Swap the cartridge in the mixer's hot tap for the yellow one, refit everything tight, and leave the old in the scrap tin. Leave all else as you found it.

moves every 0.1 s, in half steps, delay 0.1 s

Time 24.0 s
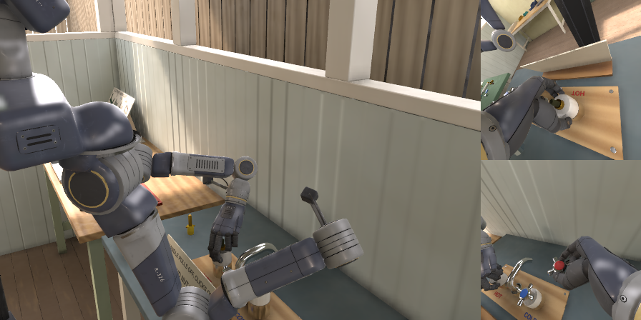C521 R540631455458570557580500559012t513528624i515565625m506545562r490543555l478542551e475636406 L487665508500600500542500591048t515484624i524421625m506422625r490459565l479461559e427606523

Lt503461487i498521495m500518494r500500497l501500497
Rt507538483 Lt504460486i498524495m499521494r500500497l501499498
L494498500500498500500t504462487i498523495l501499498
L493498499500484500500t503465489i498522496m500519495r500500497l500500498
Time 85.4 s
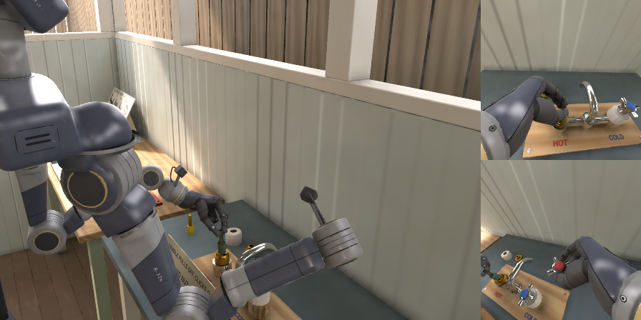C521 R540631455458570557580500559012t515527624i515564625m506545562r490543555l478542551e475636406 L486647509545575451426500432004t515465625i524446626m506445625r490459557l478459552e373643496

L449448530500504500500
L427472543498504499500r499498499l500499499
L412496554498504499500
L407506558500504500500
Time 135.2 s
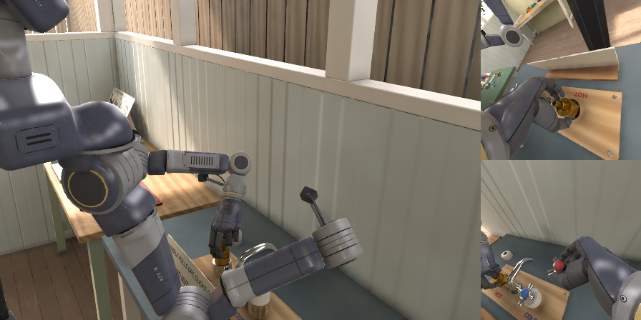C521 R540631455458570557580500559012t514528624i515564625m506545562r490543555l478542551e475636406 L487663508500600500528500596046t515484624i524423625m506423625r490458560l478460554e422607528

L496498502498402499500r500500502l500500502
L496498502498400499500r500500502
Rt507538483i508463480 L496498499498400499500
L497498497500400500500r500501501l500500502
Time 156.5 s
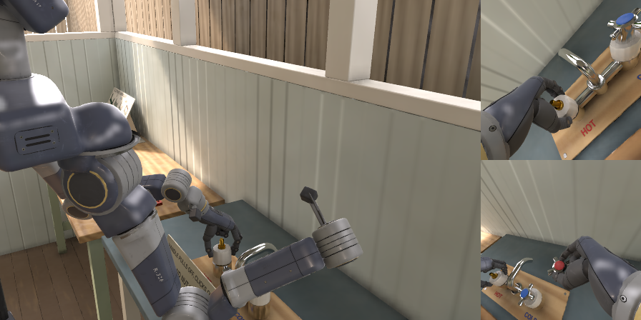C521 R540631455458570557580500559012t514528624i515564625m506545562r490543555l478542551e475636406 L487665508499600500402500480045t516484624i524424625m506424625r490457556l478459551e388632526

L496500502500600500500
L494500500500600500500
L496500502499600502500
L496500502499602502500
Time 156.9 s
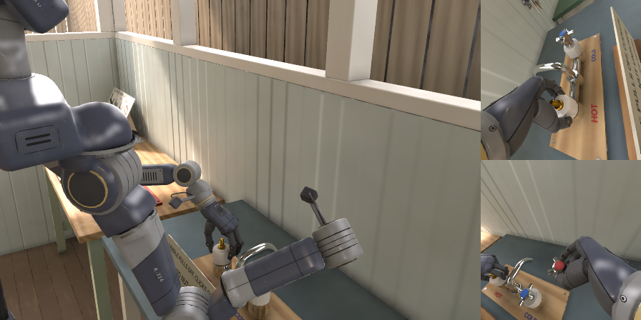C521 R540631455458570557580500559012t514528624i515564625m506545562r490543555l478542551e475636406 L487665508500600501416499554045t516483624i524423625m505424625r490457556l478459551e390622538

L496500502500606500500
L496500502500608500500
L496500502499610502500t500472493
L496498502499596502500t500485498i499508499m500507499
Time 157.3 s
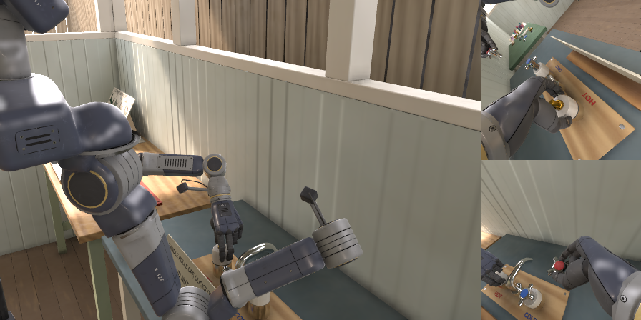C521 R540631455458570557580500559012t514528624i515564625m506545562r490543555l478542551e475636406 L487665508500600501479499598045t516483624i524423625m505424625r490457556l478459551e408611538

L496498502500570500500t501500500i500501500m500501500
L496498502502538501500t500502500i500499500m500499500
L494498500502510501500t500503500i500498500m500498500e516484493
L496498499502494501500t500503500i500497500m500497500
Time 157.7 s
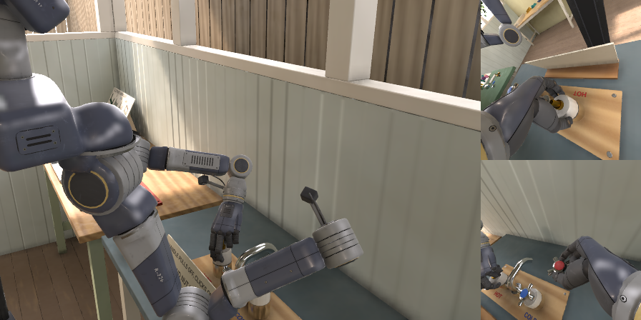C521 R540631455458570557580500559012t514528624i515564625m506545562r490543555l478542551e475636406 L487665508500600500532500595048t517485624i524421626m505422626r490457556l478459551e424602530

L496498499500488500500t500505500i500495500m500495500r500501502l500501501
L496498499500486500500t499503500m501496499r500503503l501502505
L496498499500486500500i500499500r500502506l500501504
L497498497500484500500t499500500m501500500r500501504l500501503
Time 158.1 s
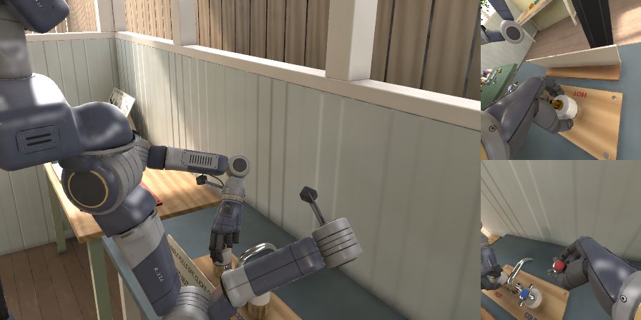C521 R540631456458570557580500560012t514528624i515564625m506545562r490543555l478542551e475636406 L486665508500600500525500597058t516490624i524417626m506417626r490459558l478460552e422602533

L497498497501476498500l501501504
L497498500501470498500r500500502l501501504
L496498502498468499500r500500502
L497498500498468499500r500500502
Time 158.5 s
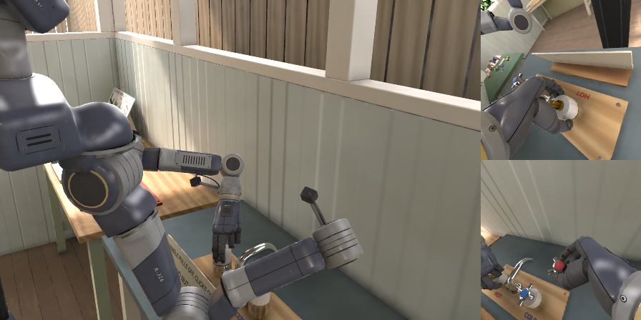C521 R540631455458570557580500559012t514528624i515564625m506545562r490543555l478542551e475636406 L487665508500600501508499600058t516490624i524417626m506417625r490460562l479461558e417606536

L496500499500470500500r500500502l500500501
L496500499500456500500r500500502e457520516
L497500500500428500500r500500502
L496498502500412500500
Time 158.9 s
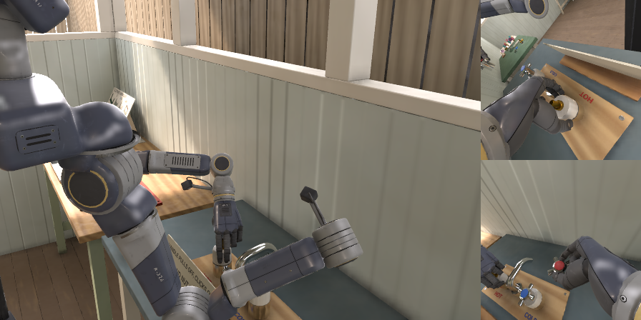C521 R540631455458570557580500560012t514528624i515564625m506545562r490543555l478542551e475636406 L487665508500600501479499598058t516490624i524417626m506417625r490460565l478461559e409610539

L494498500500406500500
L496498499500406500500
L497498497500406497500
L500500497501406498500
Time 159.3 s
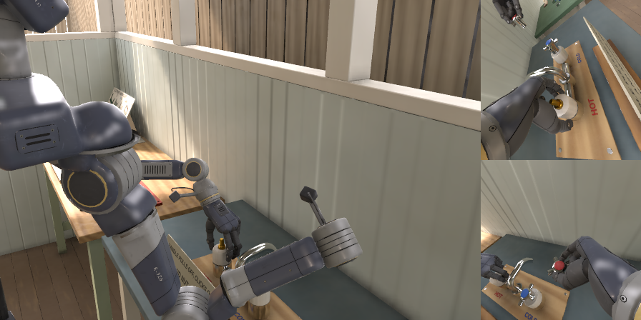C521 R539631456458570557580500560012t514528624i515564625m506545562r490543555l478542551e475636406 L486665508499600501421499562058t516490624i524417626m506417625r490460566l478461559e392620539

L498500499500406500500
L498498499500406500500e499536452
L497500500500404500500
L497500500500404500500
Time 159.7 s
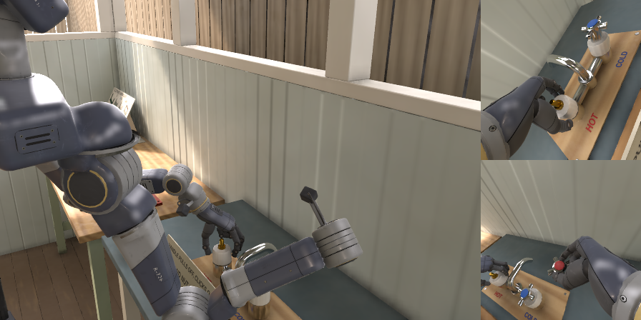C521 R540631455458570557580500559012t514528624i515564625m506545562r490543555l478542551e475636406 L486665508500600500400500495057t516490624i524417626m506417625r490460566l478461559e387630530

L497500500502406501500e552504463
L497502500502416501500t499491500i500508500m500509500
L497500500502436501500t500496500i500502500m500502500
L497500500502460501500t500487499i499506500m500506499r500500498l501499499
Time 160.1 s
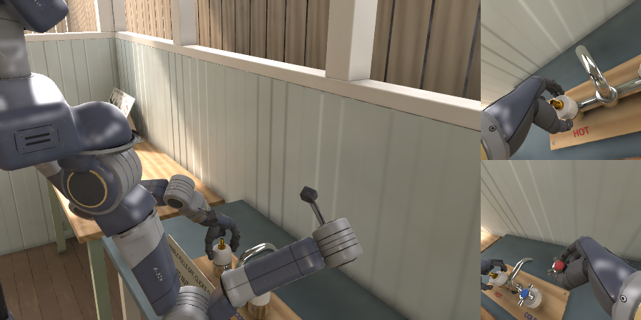C521 R540631455458570557580500559012t514528624i515564625m506545562r490543555l478542551e475636406 L487665508501600500427500432054t515488625i524419626m507420626r490460566l478461559e396632521

L496500502502482501500t502479496i499509498m499510497r500500497l501500497
Lt503472494i499513498m499513497r500500497l501500497
Lm500512497r500500497l501500497
Lt502471493i498515498m500515496r500500497
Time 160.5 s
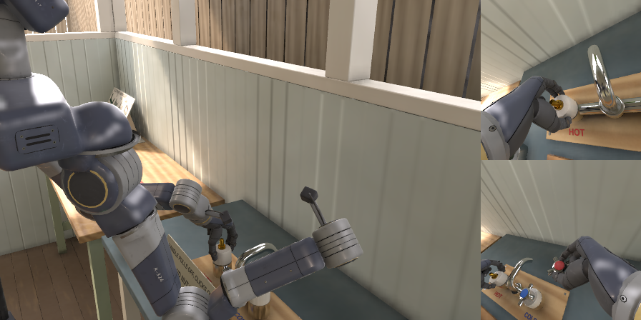C521 R540631455458570557580500559012t514528624i515564625m506545562r490543555l478542551e475636406 L487665508500600500441500420046t515483624i524423625m506422625r490460563l479461557e400631518

L496498502500514500500r500500497l500500498
L497498500500540500500r500500497l500500498
L497500500500568500500i499514497l500500498e453504528
L496500502500592500500t501470492r500499497l500499498
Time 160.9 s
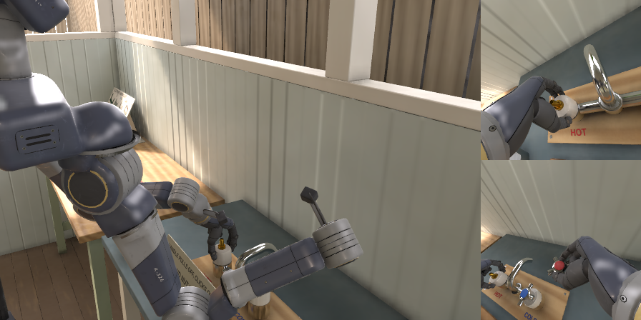C521 R540631455458570557580500559012t514528624i515564625m506545562r490543555l478542551e475636406 L487665508500600500430500429045t516483625i524423626m506423625r490460560l479461554e397632520

L496500502500604500500
L497500500500606500500e471474559
L497500500500604500500r500499499l500499499
L497500500499600502500
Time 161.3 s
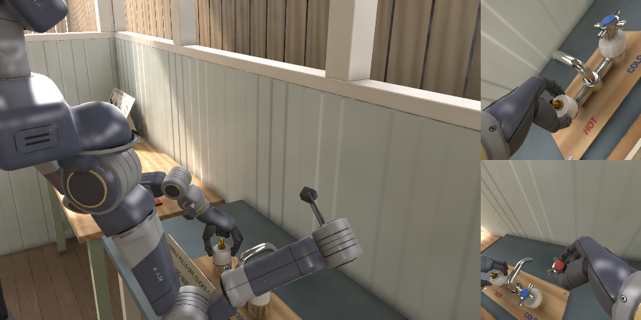C521 R539631455458570557580500559012t514528624i515564625m506545562r490543555l478542551e475636406 L486665508500600501400500496045t516483624i524423625m506423625r490459557l479460552e387629530

L497500500499596502500
L497500500500596500500r499499499l500499499
L496500502499598502500
L497500500499602502500
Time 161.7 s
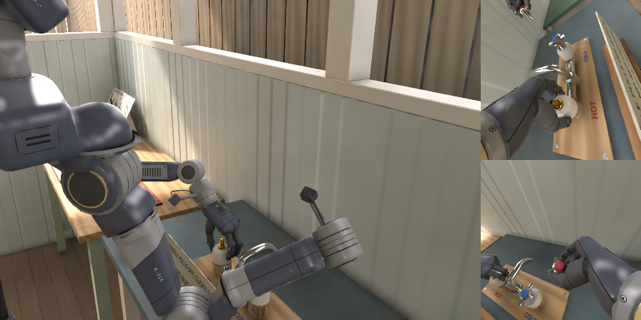C521 R540631455458570557580500559012t514528624i515564625m506545562r490543555l478542551e475636406 L486665508500600501424499565045t516483624i524423625m506423625r490458556l478459551e393619540

L497500500499606502500
L497498500499608502500
L497498497499602502500t500480496i498511499m500511498r500499500
L497498497500578500500t500494500i500503500m500503500r500499500e587448456
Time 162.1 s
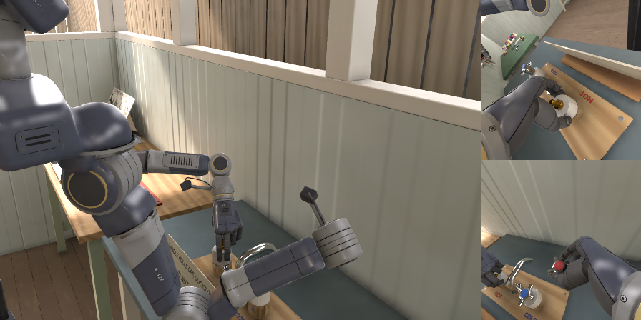C521 R540631455458570557580500559012t514528624i515564625m506545562r490543555l478542551e475636406 L486665508500600501493499600045t515482624i524423625m506422625r490458556l478458551e412608538

L497498497500548500500t500501500i500499500m500499500r500501500
L496498499500508500500t500502500i500498500m500498500r500501500
Rt507538483 L496498499500476500500t500503500i500497500m500497500
L496500499500466500500t500504500i500496500m500496500l500500501
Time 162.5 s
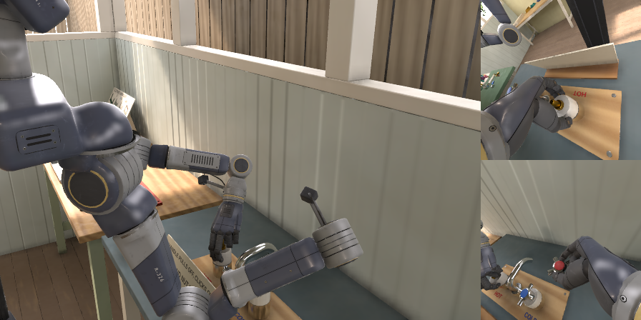C521 R540631455458570557580500559012t514528624i515564625m506545562r490543555l478542551e475636406 L487665508500600500529500596049t516485625i524421626m506421625r490458556l478458551e423601532

L496500499500468500500t500505500i500495500m500496500r500501504l500501501
L498498499500468500500t499503500i499498500m500499500l501502505
L498498499500468500500r500501507l501503505
L496498499500470500500l501501505
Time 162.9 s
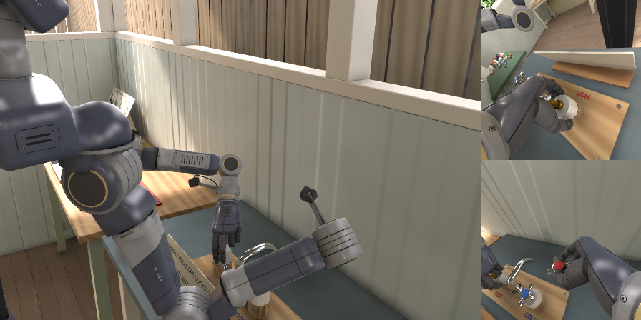C521 R540631456458570557580500560012t517528624i515564625m506545562r490543555l478542551e475636406 L487665508500600500504500600058t515490625i524416626m506417625r490459559l478459553e416606536

L494498500500464500500t500499500i500501500r500500504l500500504e465516517
Rt503538482 L496500502500440500500r500500502
L496500502500416500500r500500502
L496498499500408500500l501500501e421540510
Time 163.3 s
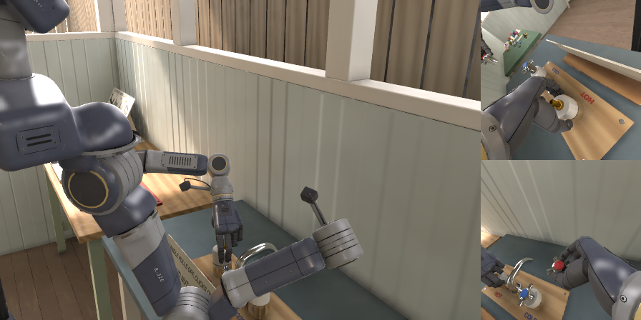C521 R540631455458570557580500559012t516528624i515564625m506545562r490543555l478542551e475636406 L487665508500600501471499596057t515490625i524417626m506417625r490460565l478461558e406611540

L497498497501406498500
L497498497498406499500
L497498497498406499500
L498500499500406500500
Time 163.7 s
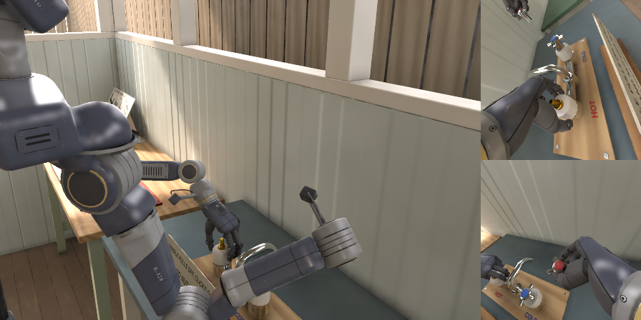C521 R539631455458570557580500560012t515528624i515564625m506545562r490543555l478542551e475636406 L486665508500600500415500553057t515489625i524417626m506417625r490460566l479461559e390620540

L500500500500406500500
L497500500500404500500
L497500500502404501500
L497500500502404501500e546512458
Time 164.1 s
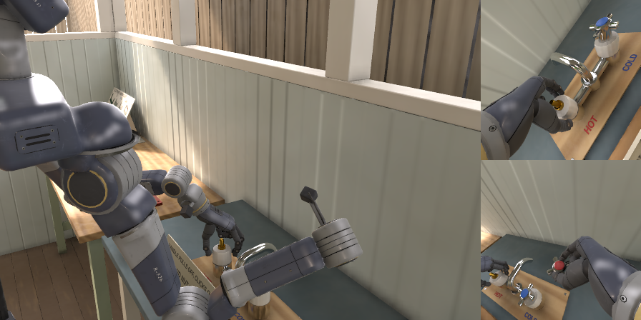C521 R540631455458570557580500559012t515528624i515564625m506545562r490543555l478542551e475636406 L486665508500600499401500484057t515489625i524417626m506417625r490460566l479461559e387629530

L496500502503410500500t500496500i500505500m500505500
L496500502502428501500t500489500i500510500
L497500500502450501500i500505500m500505500
L497500500502474501500t500500499i500501500m500501500
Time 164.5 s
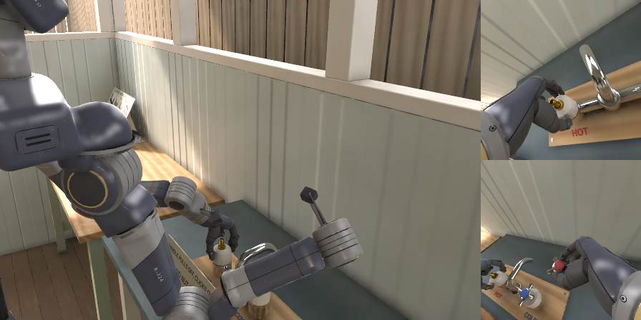C521 R540631455458570557580500559012t515528624i515564625m506545562r490543555l478542551e475636406 L487665508501600500431500427049t515485625i524422626m506421626r490460566l479461559e397631521

Lt502490498i499506499m500506498r500500499l500500499
Lt503479496i499512498m500511497r500500497l500500497
Lt503471493i498515497m500514496
L497500500500506500500r500500497l501500497
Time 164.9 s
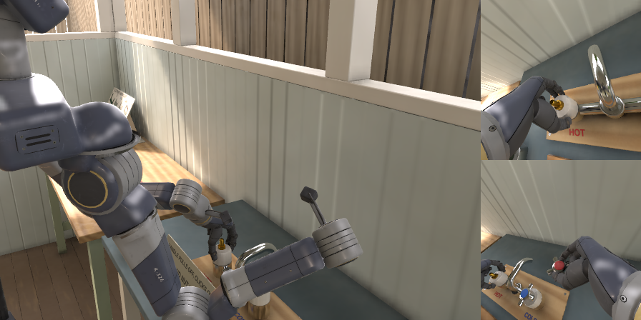C521 R540631455458570557580500559012t515528624i515564625m506545562r490543555l478542551e475636406 L487665508500600500440500420046t515484624i524423625m506423625r490460565l479461558e400631520

L497500500500530500500t503470493i498516497m500514496r500500497
L497500500500558500500l501499498e458504528
L496500502500582500500r500500497l500500498
L497500500500598500500e447490544
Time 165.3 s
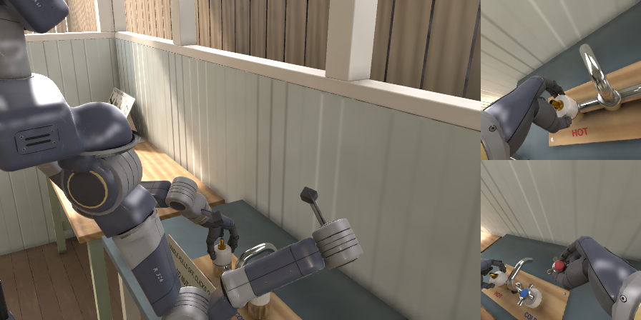C521 R540631455458570557580500559012t515528624i515564625m506545562r490543555l478542551e475636406 L487665508500600500423500436045t515484624i524424625m506423625r490460561l479460555e395631523

L497500500500602500500r500499497l500500498
L496500499500602500500
Rt503538483 L496500499499598502500
L496500499499594502500t502471493r500499499l500499499
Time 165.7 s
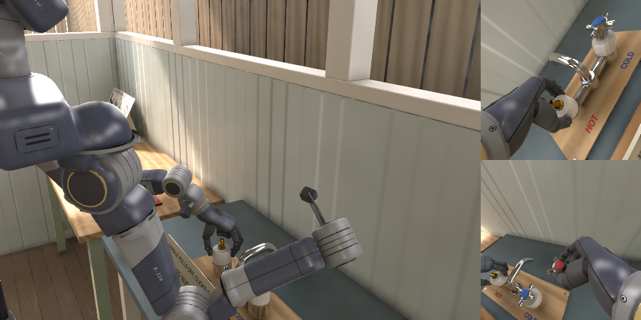C521 R540631456458570557580500559012t515528624i515564625m506545562r490543555l478542551e475636406 L487665508500600501400500506045t516483624i524424625m506423625r490459558l479460553e387627533

L496500502499592502500
L496500502499592502500
L496500502500596500500r499499499l500499499
L497500500500602500500
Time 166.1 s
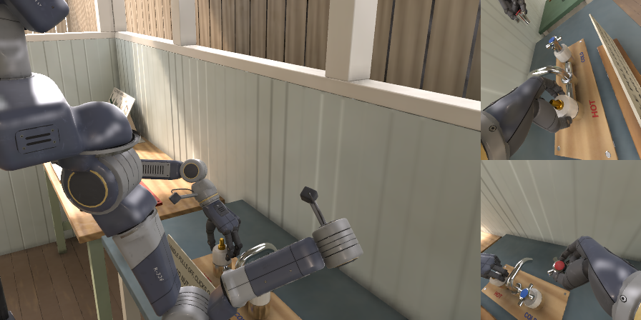C521 R540631455458570557580500559012t513528624i515564625m506545562r490543555l478542551e475636406 L487665508500600501428499570045t516483624i524423625m506423625r490458557l478459552e394616542

L497500500499604502500
L496500499499606502500
L496498499499596502500t501484497i499509498m500508498e602442453
L496498499502572501500t500498500i500501500m500501500
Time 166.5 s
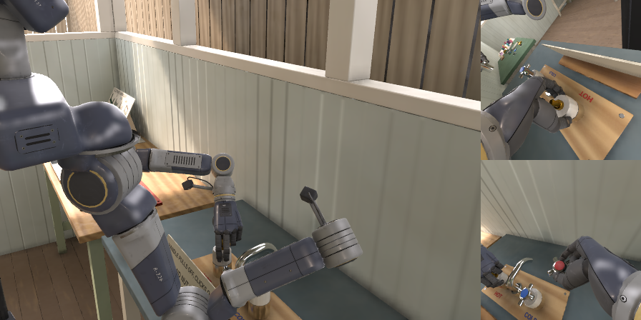C521 R540631455458570557580500559012t513528624i515564625m506545562r490543555l478542551e475636406 L487665508501600500499500600045t516483624i524424625m506423625r490458556l478458551e414606538

L496498499502542501500t500501500i500499500m500499500
L496498499500512500500t500502500i500498500m500498500
L494498500500492500500t500503500i500496500m500497500
Rt507538483 L494498500500488500500t500506500i500495500m500495500r500501502l500501501
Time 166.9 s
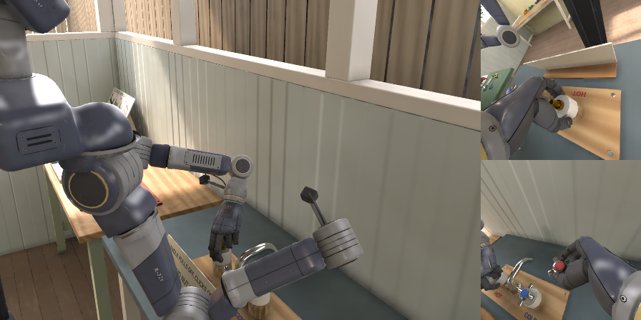C521 R540631455458570557580500559012t513528624i515564625m506545562r490543555l478542551e475636406 L487665508500600500533500595049t516486625i525421625m506421625r490458556l478458551e424600532

L497498500500486500500t499504500i499497500m500495500r500500504l500502504
L497500497500486500500t499502500m500499500r500501503l501503504
L497500497500484500500r500501506l501501505
L498498499500476500500t500499500m500501500
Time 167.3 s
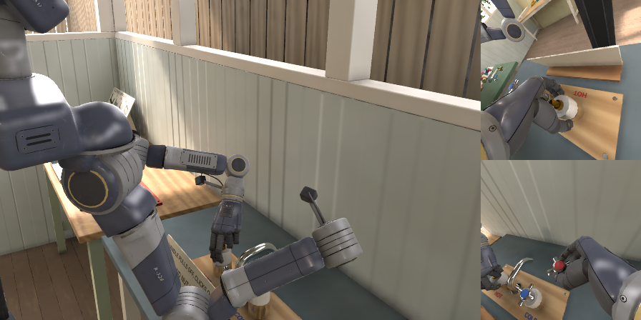C521 R540631456458570557580500560012t515528624i515564625m506545562r490543555l478542551e475636406 L486665508500600500523500597058t515490625i524417625m506416625r490458560l478460554e421602534

L497498500500470500500r500501505l500500503
L496498502500470500500r500500502
L494498500498470499500r500500502l500500502e469512518
L496498499500468497500l501500501
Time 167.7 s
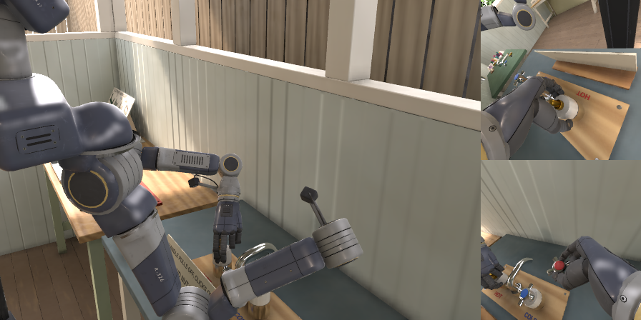C521 R540631455458570557580500559012t515528624i515564625m506545562r490543555l478542551e475636406 L487665508499600500503500600057t515490625i524417625m506417625r490460565l478461558e416605537

L496500499500456500500
L497500500500432500500
L497500500500414500500e422538518
L494500500500408500500
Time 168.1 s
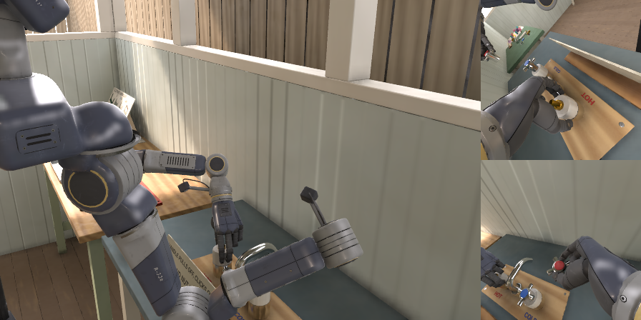C521 R540631455458570557580500559012t515528624i515564625m506545562r490543555l478542551e475636406 L487665508500600500466499594057t515490625i524417625m506417625r490460566l479461559e405611541

L496498499500406500500
Rt504538483 L498498499498408499500
L498498499500410497500
L498498499500410500500
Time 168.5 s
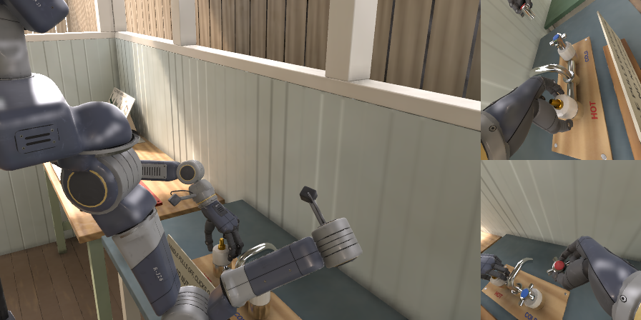C521 R539631456458570557580500560012t515528624i515564625m506545562r490543555l478542551e475636406 L486665508500600500413500549057t515489625i524417625m506417625r490460566l479461559e390619541

L498498499500410500500
L497500500502408501500
L497500500502404501500e532526449
L497500500502404501500
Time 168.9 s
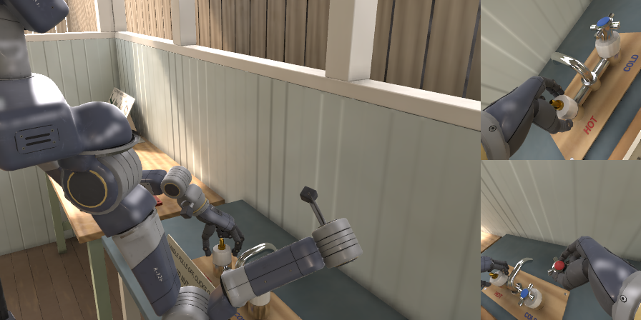C521 R540631455458570557580500559012t514528624i515564625m506545562r490543555l478542551e475636406 L486665508500600500402500482057t515489625i524417625m506417625r490460566l479461559e388628531

L497502503502412501500t500494500i500506500m500506500
L497502500502430501500t500499500i500501500m500501500
L497500500502452501500t500491499i500504499m500504499r500500499l500500499e543492484
L496500502502476501500t500496500i500505500m500505500r501500500l500500501
